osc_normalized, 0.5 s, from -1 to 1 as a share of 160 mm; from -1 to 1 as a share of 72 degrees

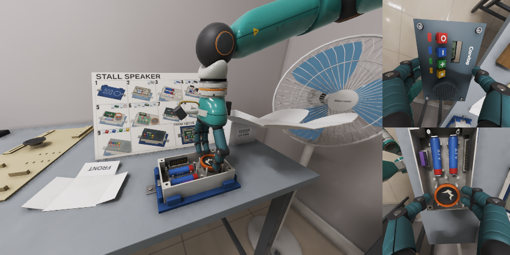R 330 -295 68, 0 0 -100, 89 -46 0, 58, tips 0 -38 145, 12 37 147, -12 37 147. L 335 269 134, 0 1 -100, 99 -17 0, 97, tips 0 59 145, 12 -56 147, -12 -56 147. Base. Head -46 22. Camera 173 -67 253, 64 -67 -37, -72 -69 0

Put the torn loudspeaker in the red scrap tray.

[-0.015, -0.040, -0.089, 0.000, 0.000, 0.000, 0.08, 0.000, 0.000, 0.000, 0.000, 0.000, 0.000, 0.000, 0.000, 0.000, 0.000, 0.000, 0.000, 0.000, 0.000, 0.000, -0.30, 0.000, 0.000, 0.000, 0.000, 0.000, 0.000, 0.000, 0.000, 0.000, 0.000, 0.000, 0.000, 0.000, 0.000]
